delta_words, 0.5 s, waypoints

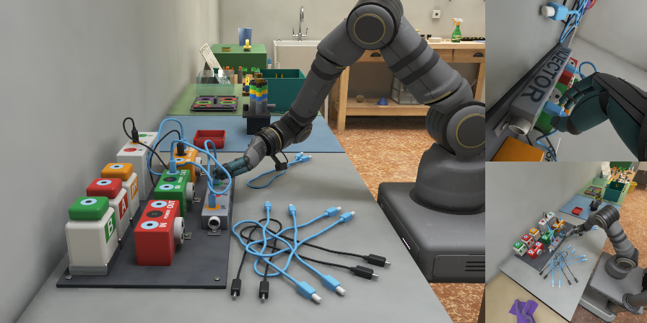R -50 348 921, -93 38 -2, -2 -10 -99, 23, tips 13 21 104, 17 57 105, 4 57 105. Base. Camera 415, 0 33 94, 100 0 0

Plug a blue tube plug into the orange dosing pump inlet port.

R right 46 up 27 away 6 tipaway 2 ccw 3 tipright 5 open 6t500497500i500503500m500503500 B500500500
